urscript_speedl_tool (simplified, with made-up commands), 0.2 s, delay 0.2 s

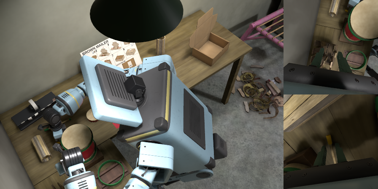R -491 1515 799, 6 99 -16, -31 17 93, 27. L -363 1260 528, -32 93 18, 79 16 59, 40. Base. Camera 1531, -2 81 59, 100 3 0

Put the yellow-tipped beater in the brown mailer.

right: speedl(in_tool([0.000, 0.000, 0.000, 0.00, 0.00, 0.00]), a=5)
right: rq_move(204)
left: speedl(in_tool([0.000, 0.000, 0.000, 0.00, 0.00, 0.00]), a=5)
left: rq_move(161)
set_base([0.000, 0.000, 0.00])
